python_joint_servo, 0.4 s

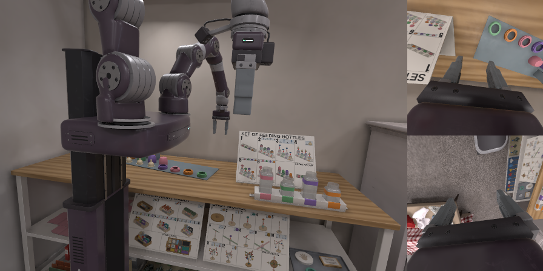R joints 12 -9 19 116 0 54 -12, 331 -246 440, 0 0 -100, 0 100 0, 94. L joints 68 34 18 94 1 34 18, 215 576 260, 0 0 -100, -100 6 0, 56. Torso joints 864. Base. Camera 332 -677 455, -16 97 -17, 98 18 5
right.servo_j([0.216, -0.158, 0.339, 2.018, 0.001, 0.944, -0.216])
right.gripper.move(0.094)
left.servo_j([1.193, 0.595, 0.317, 1.635, 0.009, 0.594, 0.310])
left.gripper.move(0.056)
torso.move(0.864)
base.move(0.000, 0.000, 0.000)

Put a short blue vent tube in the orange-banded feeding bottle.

right.servo_j([0.214, -0.159, 0.339, 2.018, -0.001, 0.944, -0.214])
left.servo_j([1.395, 0.747, 0.247, 1.433, -0.007, 0.717, 0.112])
